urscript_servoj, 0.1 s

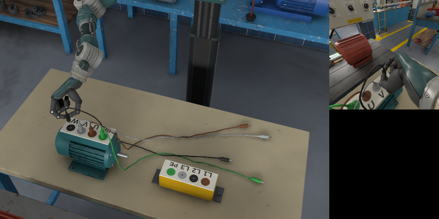R joints 51 49 -52 85 23 -61 111, 719 -313 218, 56 31 -77, 49 -87 0, 3, tips 17 34 106, 18 58 108, 6 44 63, -10 42 57, -22 42 52. Torso joints 843. Base. Camera 1405 207 1163, -64 -18 -75, -27 96 0
servoj([0.8942, 0.8485, -0.9020, 1.4757, 0.4010, -1.0600, 1.9331])
rq_move(248)
set_thumb([0.017, 0.034, 0.106])
set_index([0.018, 0.058, 0.108])
set_middle([0.006, 0.044, 0.063])
set_ring([-0.010, 0.042, 0.057])
set_little([-0.022, 0.042, 0.052])
set_torso([0.843])
set_base([0.000, 0.000, 0.0000])

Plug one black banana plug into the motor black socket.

servoj([0.8708, 0.8393, -0.9016, 1.4626, 0.3696, -1.0307, 1.9549])
rq_move(254)
set_thumb([0.018, 0.040, 0.104])
set_index([0.019, 0.052, 0.105])
set_ring([-0.010, 0.043, 0.056])
set_little([-0.022, 0.042, 0.051])
